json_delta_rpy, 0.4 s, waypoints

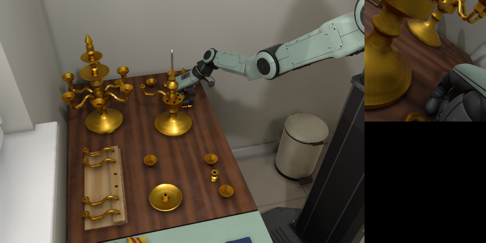R 307 -623 0, 7 -3 -100, 91 -40 7, 13, tips 22 34 129, 23 79 130, 8 53 89, -13 48 80. Base. Camera 818 476 1009, -32 -66 -68, -90 43 0

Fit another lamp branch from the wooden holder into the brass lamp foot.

{"arm": {"position": {"x": 0.0, "y": 0.1, "z": 0.0}, "grip": 0.05, "thumb": {"thumb_x": 0.0, "thumb_y": 5.0, "thumb_z": 0.0}, "index": {"index_x": 0.0, "index_y": -5.2, "index_z": 0.1}, "middle": {"middle_x": 0.0, "middle_y": 0.1, "middle_z": 0.2}, "ring": {"ring_x": -0.5, "ring_y": 0.8, "ring_z": -0.3}}}
